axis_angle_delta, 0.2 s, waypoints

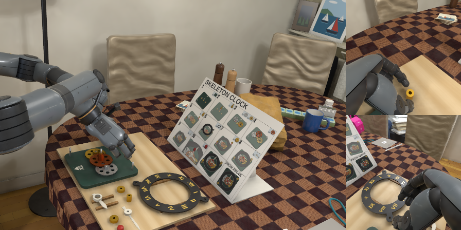R 472 -325 165, 51 17 -85, 15 -98 -11, 30, tips 17 24 124, 26 70 125, 6 71 125, -13 40 67. L 594 -107 39, 45 -35 -82, -41 -90 16, 13, tips 17 -26 123, 25 -67 125, 6 -44 75, -13 -40 67. Base. Camera -12 -1092 736, 59 68 -44, 79 -61 11

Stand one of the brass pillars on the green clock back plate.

right position: -0.1 0.0 0.0; thumb: 0.0 -0.1 0.0; index: 0.0 0.1 0.0; middle: 0.0 0.0 0.0; ring: 0.0 0.0 0.0
left position: 0.6 -0.2 -1.0; rotation: -0.43 -0.72 0.54 0.8; gripper: 1.3; thumb: 0.0 0.0 0.0; index: 0.0 0.0 0.0; middle: 0.0 0.0 0.0; ring: 0.0 0.0 0.0
base: 0.0 0.0 0.0
